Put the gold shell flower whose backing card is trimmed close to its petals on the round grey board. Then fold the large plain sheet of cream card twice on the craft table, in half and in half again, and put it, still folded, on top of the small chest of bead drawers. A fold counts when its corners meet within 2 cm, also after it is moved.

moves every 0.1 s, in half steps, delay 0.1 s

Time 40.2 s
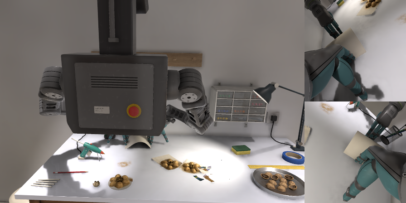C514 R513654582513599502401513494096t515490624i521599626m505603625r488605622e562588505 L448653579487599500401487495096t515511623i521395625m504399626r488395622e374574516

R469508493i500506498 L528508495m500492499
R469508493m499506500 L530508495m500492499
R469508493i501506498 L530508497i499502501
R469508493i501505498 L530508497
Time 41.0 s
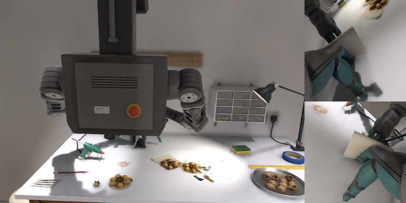C514 R502654582513599502401513494096t515490624i521602625m504605625r488605622e556590506 L459652579488599499401488495096t515511623i521395625m503395625r488395622e381576519

R484508494i500503499
R493508496m499504500 L507508494m502495499
hold
Rm499504500 Li500503501
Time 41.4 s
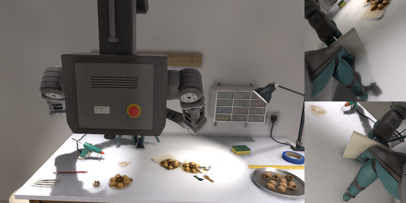C514 R499654582513599502401513494096t515490624i521602626m504605625r488605622e554590506 L461653579488599499401488494096t515511623i521395625m503395625r488395622e384576519

Rm499504500 Lm502496499
R509504496 L490506492
R530498495 L473500492
R547488497 L456494490i500504501
R556472501m500499500 L447488493
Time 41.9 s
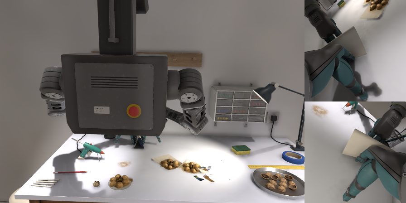C514 R503654581513599501401513494096t515490624i521602626m503609625r488605622e556590506 L458652579487599499401487495096t515511623i521397625m505392625r488395622e382576519

R546452503m500497500 L445478495i500499499m500502500
R530438503m501496500 L446470499i500497499m499504501
R515432501 L448466496
R510430500 L450462496i500498500
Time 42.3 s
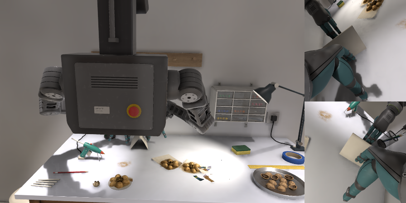C514 R510644581514599501401514494096t515490624i521602626m504606625r488605622e563588505 L448648578486599499401486495096t515511623i521397625m505394625r488395622e373573516

R511428501 L452462497e460472487
R508428500 L454462499
R508436500 L459466500
R508446500 L465472498
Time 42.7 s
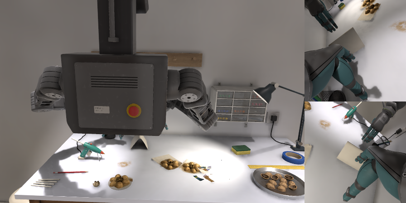C514 R512630581514599501401514494096t515490624i521602625m504605625r488605622e567584505 L438640577486599499401486495096t515511623i521396625m504395625r488395622e365569513

R506464501 L479482497
R502484500 L491492498
R500498498 L498498500
hold
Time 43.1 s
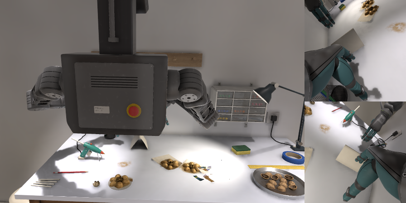C514 R513624581514599501401514494096t515490624i521602625m504605625r488605622e568582506 L434637577486599499401486495096t515511623i521396625m504395625r488395622e362567511

hold
R481506498499500502500t500509501i500495500m500492500r500493500
R458512498499500504500t500514501i500490500m500488500r500488500
R435518493500500508500t500513500m500488500r500488500
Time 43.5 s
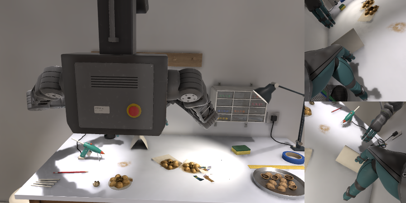C514 R511624581513599501401513494090t515494625i521598627m504601625r488601622e568582507 L434637577486599499401486495096t515511623i521396625m504395625r488395622e362566511

R422520492500500510500t500510499m500488500r500488500
R411524491499498513500t500504500i500494499m500489500r500490500
R405526492499498513500t500506500i500497500m500495500r500495500
R407538492499500513500t500504500i500496500m500496500r500497500
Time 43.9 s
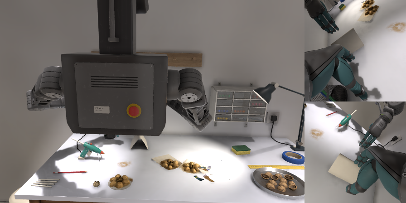C514 R495629580506600500400506494066t515506624i521589626m504586625r488586622e561586507 L434637577486599499401486495096t515511623i521396625m504395625r488395622e362566511

R420550491500500510500i500496500
R449566494
R477568497i500501500r500499500
R496560501t500505500i500499500m500498500
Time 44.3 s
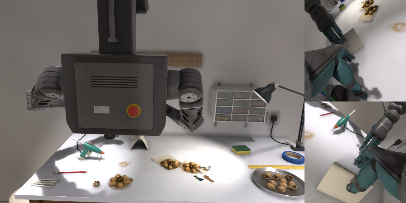C514 R481639578500600500400500493059t515510624i521584626m504584625r488585622e551590507 L434637577486599499401486495096t515511623i521396625m504395625r488395622e362566511

R500546500t499500500m499500500
R500526500t500499500
Rm500501500
hold
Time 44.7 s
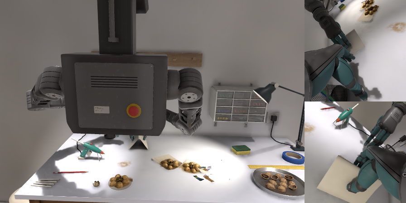C514 R481647578500600500400500493058t515511624i521584626m504583625r488584622e548591506 L434637577486599499401486495096t515511623i521396625m504395625r488395622e362566511

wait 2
Rt500505500i500496500m500495500r500495500
hold
Rt500505500i500496500m500495500r500495500
Rt500504500i500495500m500495500r500495500
